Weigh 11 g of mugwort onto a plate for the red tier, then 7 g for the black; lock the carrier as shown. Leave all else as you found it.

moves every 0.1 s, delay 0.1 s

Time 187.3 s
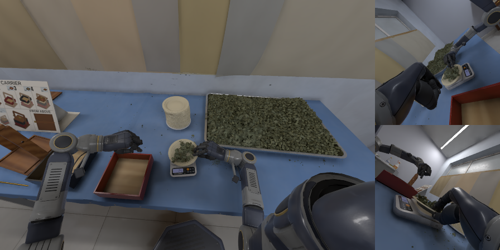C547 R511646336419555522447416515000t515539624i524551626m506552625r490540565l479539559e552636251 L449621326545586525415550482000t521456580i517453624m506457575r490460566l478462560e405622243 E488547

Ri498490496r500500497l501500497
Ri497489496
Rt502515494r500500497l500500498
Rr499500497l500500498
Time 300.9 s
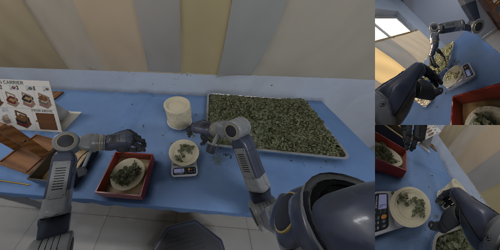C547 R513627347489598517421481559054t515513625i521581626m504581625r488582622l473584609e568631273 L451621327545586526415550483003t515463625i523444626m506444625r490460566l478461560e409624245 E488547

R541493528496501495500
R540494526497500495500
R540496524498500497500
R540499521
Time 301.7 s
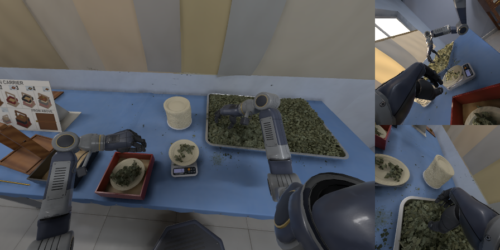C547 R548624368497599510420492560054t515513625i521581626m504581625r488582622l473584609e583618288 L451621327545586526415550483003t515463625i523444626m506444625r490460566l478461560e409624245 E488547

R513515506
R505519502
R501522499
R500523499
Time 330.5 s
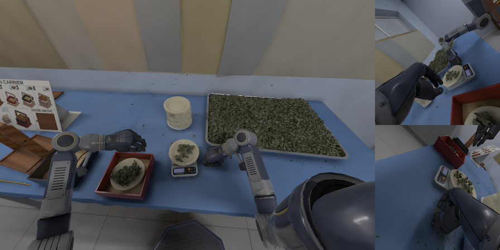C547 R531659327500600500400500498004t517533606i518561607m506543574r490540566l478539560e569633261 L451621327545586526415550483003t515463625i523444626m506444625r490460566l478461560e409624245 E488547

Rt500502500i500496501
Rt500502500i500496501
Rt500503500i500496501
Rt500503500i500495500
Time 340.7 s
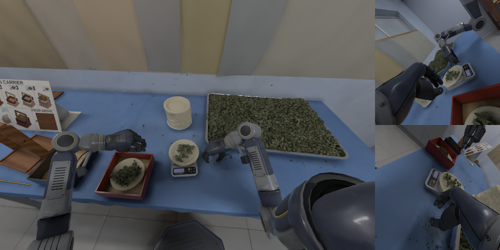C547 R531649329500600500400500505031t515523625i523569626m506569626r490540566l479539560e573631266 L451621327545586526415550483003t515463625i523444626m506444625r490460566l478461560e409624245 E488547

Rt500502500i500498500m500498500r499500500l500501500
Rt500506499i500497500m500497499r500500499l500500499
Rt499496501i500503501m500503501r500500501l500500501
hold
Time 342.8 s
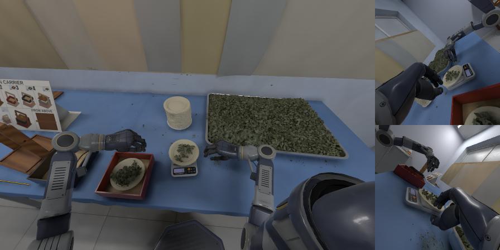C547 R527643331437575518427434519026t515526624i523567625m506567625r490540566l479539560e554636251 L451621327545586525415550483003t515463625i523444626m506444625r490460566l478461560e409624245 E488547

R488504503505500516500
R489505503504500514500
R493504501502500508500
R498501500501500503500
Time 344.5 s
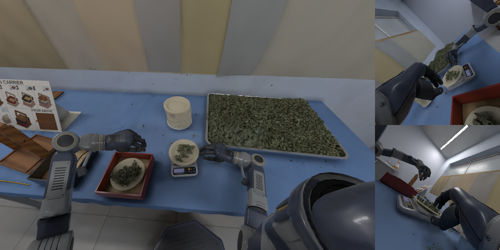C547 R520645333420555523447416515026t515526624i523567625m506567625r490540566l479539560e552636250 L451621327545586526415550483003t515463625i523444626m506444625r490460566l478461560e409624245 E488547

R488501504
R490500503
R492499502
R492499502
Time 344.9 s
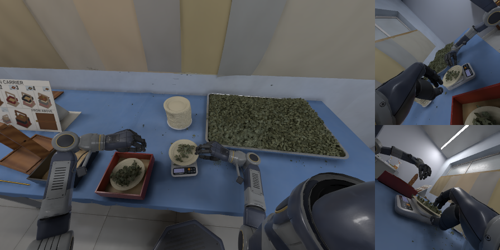C547 R515645335420555523447416515026t515526624i523567625m506567625r490540566l479539560e552636250 L451621327545586525415550483003t515463625i523444626m506444625r490460566l478461560e409624245 E488547

R491499502
R492500501
R495500500
hold
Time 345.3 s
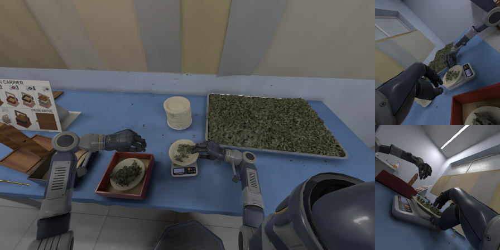C547 R511645336420555523447416515026t515526624i523567625m506567625r490540566l479539560e552636250 L451621327545586526415550483003t515463625i523444626m506444625r490460566l478461560e409624245 E488547

R500499499
hold
hold
hold
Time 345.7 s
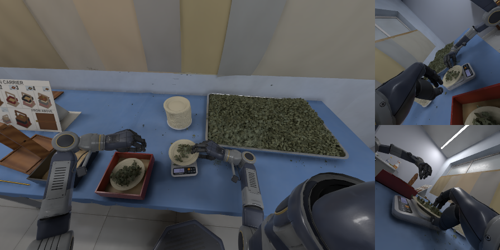C547 R511645336420555523447416515026t515526624i523567625m506567625r490540566l479539560e552636250 L451621327545586526415550483003t515463625i523444626m506444625r490460566l478461560e409624245 E488547

hold
hold
Rt500504500i500495500m500495500
R501500499
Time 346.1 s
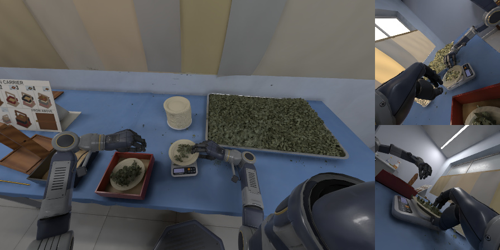C547 R511645336420555523447416515026t515526624i523567625m506567625r490540566l479539560e552636250 L451621327545586526415550483003t515463625i523444626m506444625r490460566l478461560e409624245 E488547

Rt500499500i500495500m500495500
R501500499t501498500i500495500m500495500
R501500499i500495500m500495500
R502500499t500499500i500494500m500495500
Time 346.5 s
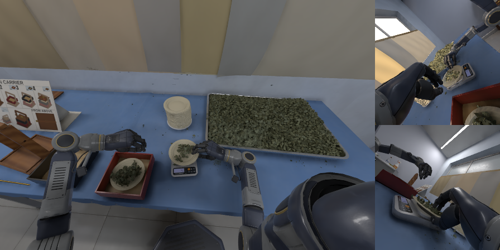C547 R511645336420555523447416515020t515527624i524561626m506561625r490540566l479539560e552636250 L451621327545586526415550483003t515463625i523444626m506444625r490460566l478461560e409624245 E488547

R502500499i500494500m500495500
Ri500494500m500495500
R501500499i500495500m500495500
Rt500505499i500498499m500499499
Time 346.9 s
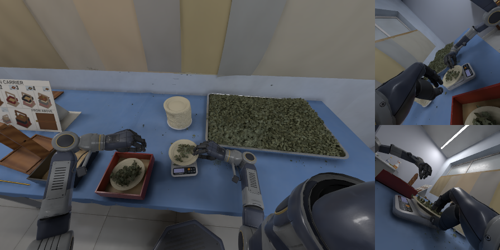C547 R511645336420555523447416515014t515526624i524554626m506555626r490540566l479539560e552636250 L451621327545586526415550483003t515463625i523444626m506444625r490460566l478461560e409624245 E488547

Rt501512498i499496498m500497498r500500498l500500498
Rt500506500i500499500m500498500r499500500l500499500
Rt500504501r500500501
Rt500500501i500499499m500501500r500500501l500500501
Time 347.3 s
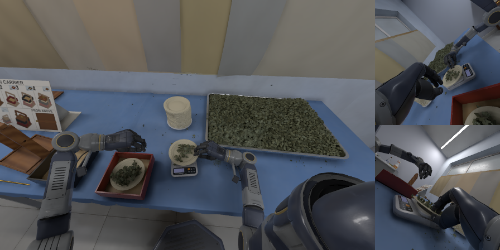C547 R512646336420555523447416515002t515533623i523550625m506551624r490540565l478539559e552636250 L451621327545586526415550483003t515463625i523444626m506444625r490460566l478461560e409624245 E488547

Rt501510498i499494498m500495498r500500498l501501498
Rt501516494i498492497m499493496r500500497
Rt501514495m499494497r500500497l501501497
Rt501513495i498492497m499494497r500500497l501500497
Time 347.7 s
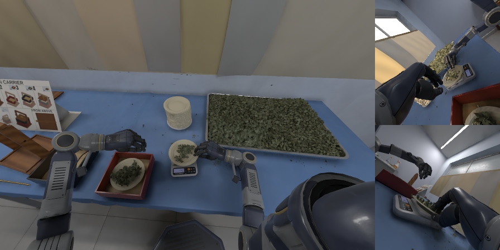C547 R512646336420555523447416515000t515535624i524549625m506549624r490540564l479539558e552636250 L451621327545586526415550483003t515463625i523444626m506444625r490460566l478461560e409624245 E488547

R500498499500500501500t501510497i498494497m500495498r500500497
R501494499501500503500i498494498r500500497l500500498
R501490499501500505500r500500497l500500498
R501488499501500505500m500496498l500500498
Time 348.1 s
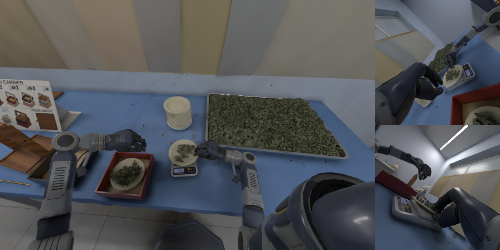C547 R512644336418553523449415514000t515536624i524549625m506548624r490540561l479540555e552636250 L451621327545586526415550483003t515463625i523444626m506444625r490460566l478461560e409624245 E488547

R500485499502500505500r500501497l500501498
R500483499502500505500
R500480499501500504500
R501477499r500501499l500501499
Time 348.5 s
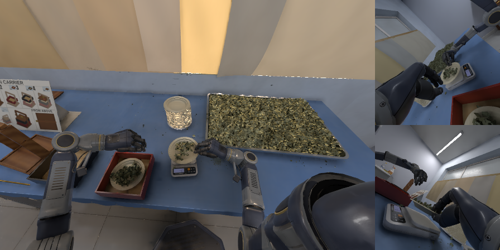C547 R512638336415546524456411512000t515536624i524548625m506548624r490541557l478541552e552636250 L451621327545586526415550483003t515463625i523444626m506444625r490460566l478461560e409624245 E488547

R501475499501500502500
R500475499501500502500
R500475499500500502500r499501499
R501474499500500502500
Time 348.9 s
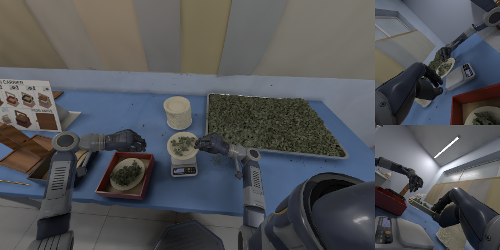C547 R512627336413543525458410511000t515536624i524548625m506548624r490542557l478542551e552636250 L451621327545586526415550483003t515463625i523444626m506444625r490460566l478461560e409624245 E488547

R501477499501500502500
R500487499
R500496499
R500500499500500501500
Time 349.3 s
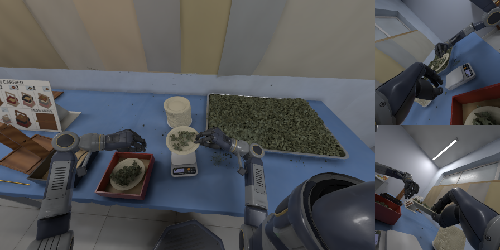C547 R512618336412541525460409511000t515536624i524548625m506548624r490542556l478542551e553636251 L451621327545586526415550483003t515463625i523444626m506444625r490460566l478461560e409624245 E488547

hold
hold
hold
hold
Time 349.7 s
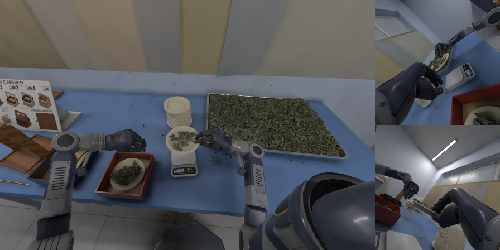C547 R512618336412540525461409511000t515536624i524548625m506548624r490542556l478542551e553636251 L451621327545586526415550483003t515463625i523444626m506444625r490460566l478461560e409624245 E488547

hold
Ri499496498m499495497r500501500
hold
R501499499
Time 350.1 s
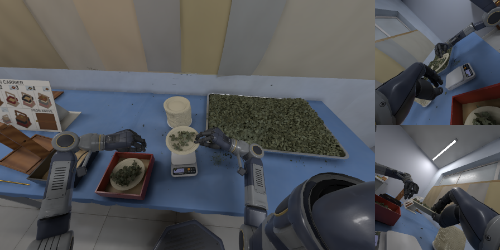C547 R511618336412540525461409511000t515535624i524547625m506548624r490542556l478542551e553636251 L451621327545586526415550483003t515463625i523444626m506444625r490460566l478461560e409624245 E488547

hold
hold
Ri499498499l500500499
hold
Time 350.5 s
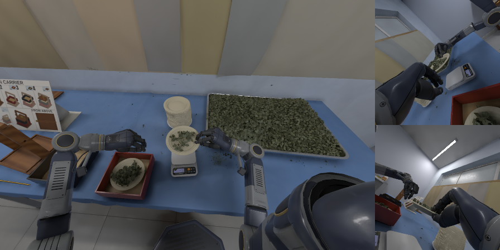C547 R512618336412540525461409511000t514535624i524546624m505548624r490543556l478542551e553636251 L451621327545586526415550483003t515463625i523444626m506444625r490460566l478461560e409624245 E488547

hold
hold
hold
hold
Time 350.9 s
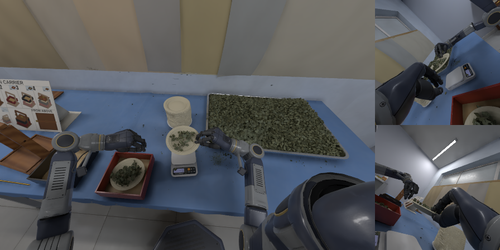C547 R512618336412540525461409511000t514535624i523547624m505548624r490543556l478542551e553636251 L451621327545586526415550483003t515463625i523444626m506444625r490460566l478461560e409624245 E488547

hold
Lt503499500i501496500
Lt524489497i504475502m500488504r500500502
Lt543473485i505443494m501460506r499495528l500500513
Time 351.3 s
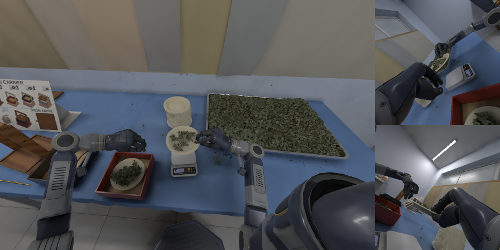C547 R512618336412540525461409511000t514535624i523547624m505548624r490543556l478542551e553636251 L451621327545586526415550483004t515462625i524443626m506444625r490460566l478461560e409624245 E488547

Lt545458470i503431481m499426493r494458553l494483537
Lt523451459i500445475m498422476r490406534l482441539
Lt500460464i498471480m497447472r492404501l480420511
Rt502512497m500494497 Lt493477479i498489490m498478482r499439478l485439489
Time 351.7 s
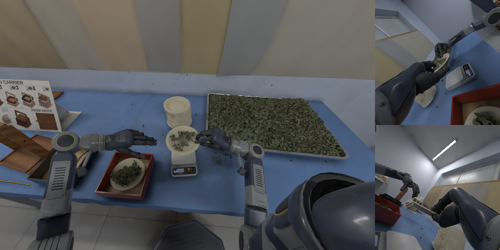C547 R512618336412540525461409511000t514535624i523547624m505548624r490543556l478542551e553636251 L451621327545586525415550483035t568422597i528372611m506371622r483418621l473442599e409624245 E488547

Lt492491492i498497497m499497497r502488492l497476487
Lt497504504i494517514m499519514r502507505l500494494
Lt494518511i491550526m499566520r503544519l503515510
Lt486532512i492578522m501596488r505584499l510553512
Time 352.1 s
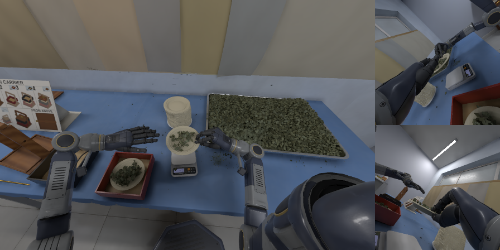C547 R512618336412540525461409511000t514535624i523547624m505548624r490543556l478542551e553636251 L451621327545586526415550483025t558399577i524364605m504355610r483364605l459382590e409624245 E488547

Lt474542503i497571507m502579458r507585463l517576485
Lt471538494i500540498m502538452r506551448l515558461
Lt479526495l511524463
Ri499499500 Lt489512496i500503499r500501487
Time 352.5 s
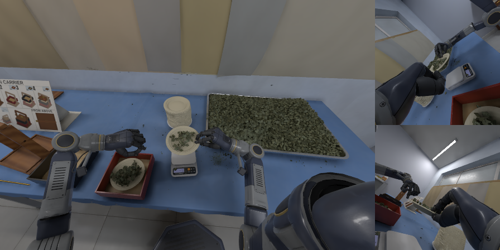C547 R512618336412540525461409511000t514535624i523547624m505548624r490543556l478542551e553636251 L451621327545586526415550483000t533442586i517447626m505455584r490459580l474458579e409624245 E488547

Lt497503498m500501497r500500496l501501494
R506496503500499500500e514499506 L509502497501500501500t498503498i500503499l500500496
R517489511498496500500e533496518 L525506491503500502500t498502498r500500499e511508491
R527485517497494500500t502510496i499495498m500493496 L539508487504499502500i500502500
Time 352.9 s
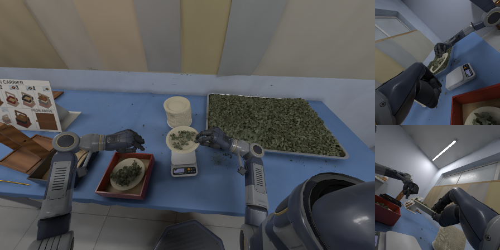C547 R513617337412540524461409511000t515536624i523549625m505548624r490543556l478542551e555636252 L452621327545586526415549483000t523454581i517450625m506457574r490460567l478462561e410624245 E488547

R529483518497494500500 L543508487504499502500
R529482518498494500500 L542508487505500502500i500502500
R528481518498494500500i499498499m499494496 L541508486505500502500i500501500
R527482519497494500500 L541509486504500502500
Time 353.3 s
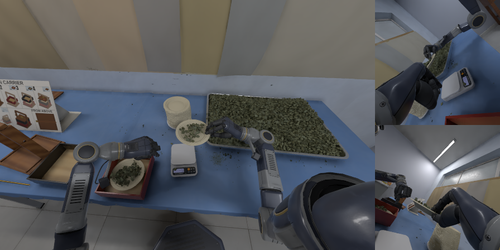C547 R524610344410542514460409511000t515535624i523547625m507547624r490543556l478542551e572631265 L470625322541585532413548486000t521456580i517452625m506457574r490460566l478461560e420631239 E488547

R527482518497494501500 L541509486504500502500
R526483517498494501500e524477529 L541509487505500502500
R522485514498495500500 L539509487505500502500
R515489510499496500500 L535510489504500502500
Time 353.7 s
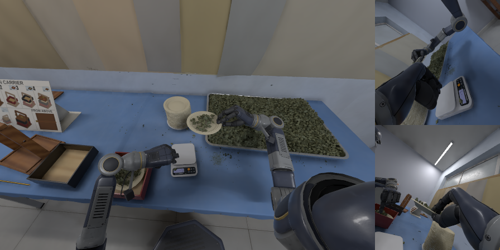C547 R537603353409541503459409511000t515535624i523547625m506547624r490543556l478542551e584622278 L488629316539584538412545489000t521456580i517452624m506457574r490460566l478461560e434635232 E488547

R506495504 L527512493503500501500
L517515498502500501500
L508518503
L502520506
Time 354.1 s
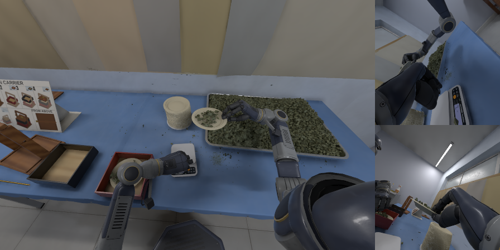C547 R541600355409541500459409510000t515535624i523547625m506547624r490543556l478542551e587618283 L500635314536583542411544491000t521456580i517452624m506457574r490460566l478461560e445636226 E488547

L499521507
L498519507
L498517506
Rt501512497i500499500 L499514505
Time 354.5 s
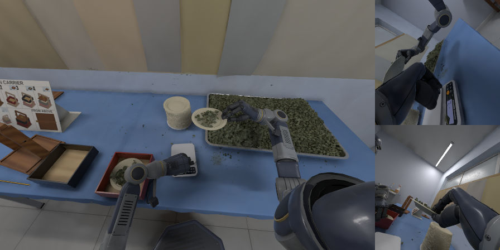C547 R541600355409541500459409510000t515535624i523547625m506547624r490543556l478542551e587618283 L501644317536583541410544491000t521456580i517452624m506457574r490460566l478461560e445636226 E488547

L499511503
L499509502
L499508501
Rt500510496i499496498 L499506500
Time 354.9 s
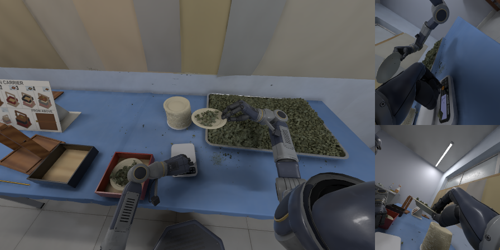C547 R541600355409541500459409510000t515536624i523549625m506548624r490543556l478542551e587618283 L501650320536583542411544491000t521456580i517452624m506457574r490460566l478461560e444636226 E488547

hold
hold
hold
Rt501512497i500499500 L499493496
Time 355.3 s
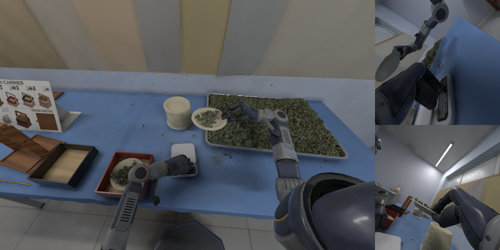C547 R541600356409541500459409510000t515535624i523547625m506547624r490543556l478542551e587618283 L501651320537583542411544491000t521456580i517452625m506457574r490460566l478461560e445636226 E488547

L497483493500499500500
L489477493500498499500
L478477496499497498500
L467479500497495498500
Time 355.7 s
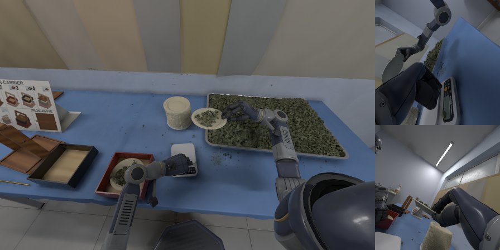C547 R541600355409541500459409510000t515536624i524549625m506548624r490543556l478542551e587618283 L499645318536583542411544489000t521456580i517452625m506457574r490460566l478461560e448636224 E488547

R499499499 L457480503496493497500
L454480504496493496500
L454480504497493497500e477500509
L454480504497493497500e471499510
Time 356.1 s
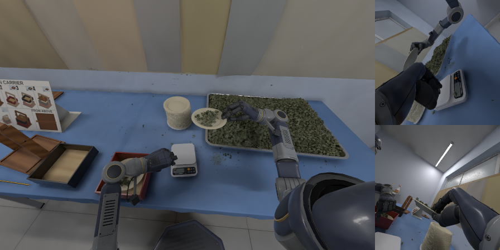C547 R541600355409541500459409510000t515536624i524549625m506548624r490543556l478542551e587618283 L481636319536583542415548479000t521456580i517452625m506457574r490460566l478461560e445636226 E488547

L453480504496493497500e470497510
L454480504496493497500e469495510
L454481505496493497500
L454481505497493496500
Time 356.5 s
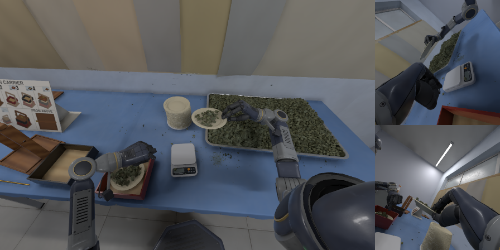C547 R541600355409541500459409510000t515536624i524549625m506548624r490543556l478542551e587618283 L461627321535584541420550467000t521456580i517452625m506457574r490460566l478461560e433635230 E488547

L454480504497493496500
L454480504496493497500
L454481504496493497500
L454481504497493497500e469485506
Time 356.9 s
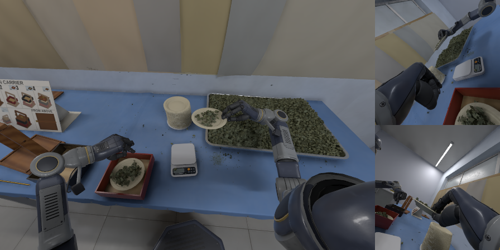C547 R541600355409541500459409510000t515536624i524549625m506548624r490543556l478542551e587618283 L440618323536584540427552456000t521456580i517452625m506457574r490460566l478461560e419631234 E488547

L454480505497493497500e469483505
L454480504497493497500e471482506
L454481504497493497500
L454481504497493497500
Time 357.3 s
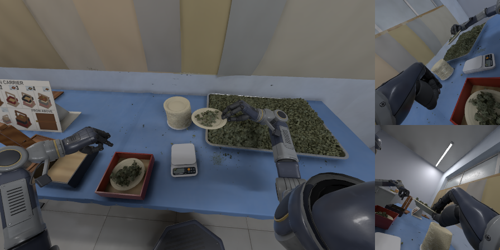C547 R541600355409541500459409510000t515536624i524549625m506548624r490543556l478542551e587618283 L420610326536585539435553446000t521456580i517452625m506457574r490460566l478461560e406624236 E488547

L458481504497493497500
L475488502498496498500
L493496500
hold
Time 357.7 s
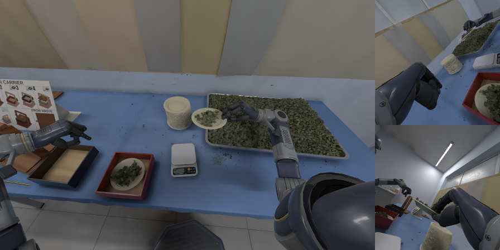C547 R541600355409541500459409510000t515536624i524549625m506548624r490543556l478542551e588618283 L403602327536585539442553438000t521456580i517452625m506457574r490460566l478461560e397616239 E488547

hold
L500500499
hold
B499504499
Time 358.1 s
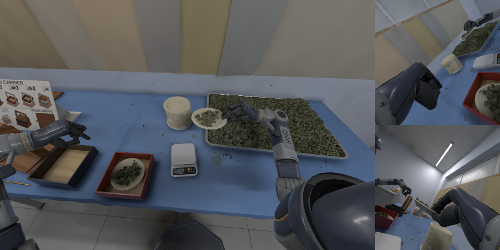C547 R541600355409541500459409510000t515536624i524549625m506548624r490543556l478542551e587618283 L403602327536585539442553438000t521456580i517452625m506457574r490460566l478461560e397616239 E488547

B498510498
B497517496
R497498498500500499500 B496523494
Ri499496498 B494530493
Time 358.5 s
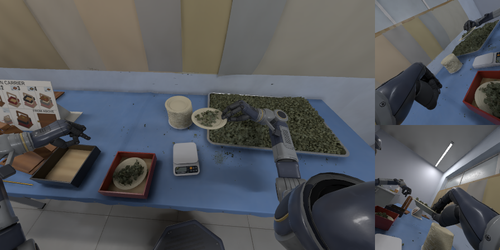C547 R540600355409541500459409510000t515536624i524549625m506548624r490543556l478542551e588618283 L402602327536585539442553438000t521456580i517452625m506457574r490460566l478461560e397616239 E488547

B493536492
R499499498 B493542490
B492547488
B490552487
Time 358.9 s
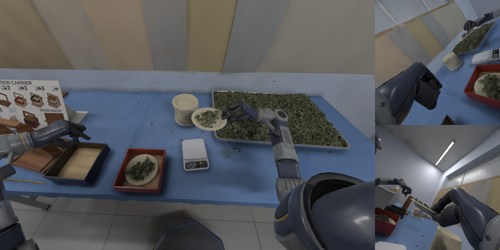C547 R541600355409542500458410510000t515536624i524548625m506548624r490543556l478542551e589618284 L402602327536585539442553438000t521456580i517452625m506457574r490460566l478461560e399616239 E488547

B490557487
B489560486
B489563485
B489566484
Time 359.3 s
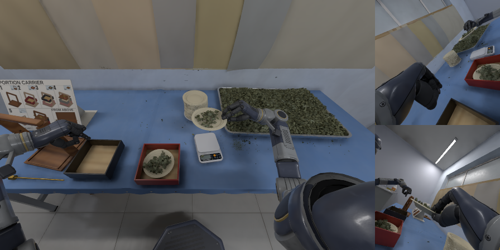C547 R541600355409542500458410510000t515536624i524548625m506548624r490543556l478542551e590618285 L403602327536585539442553438000t521456580i517452625m506457574r490460566l478461560e400616240 E488547

B488568484
B488569484
B488569483
B488569483
